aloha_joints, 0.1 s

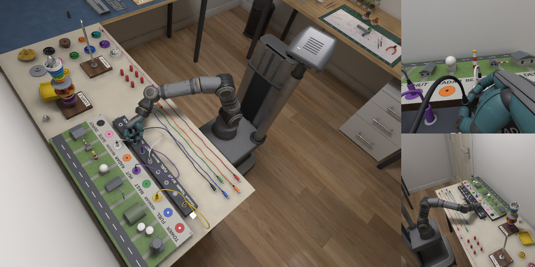R joints 11 15 -22 92 71 52 -25, 573 -99 43, 33 70 -63, 92 -39 4, 2, tips 15 29 90, 15 49 91, 6 38 53. Torso joints 231. Base. Camera 805 411 987, -43 -33 -84, -75 65 13
[0.190, 0.255, -0.376, 1.599, 1.231, 0.915, -0.441, 0.02, 0.015, 0.029, 0.090, 0.015, 0.049, 0.091, 0.006, 0.038, 0.053, 0.231, 0.000, 0.000, 0.000]

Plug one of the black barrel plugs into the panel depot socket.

[0.194, 0.266, -0.374, 1.605, 1.241, 0.913, -0.455, 0.00, 0.018, 0.052, 0.074, 0.020, 0.027, 0.074, 0.006, 0.038, 0.053, 0.230, 0.000, 0.000, 0.000]
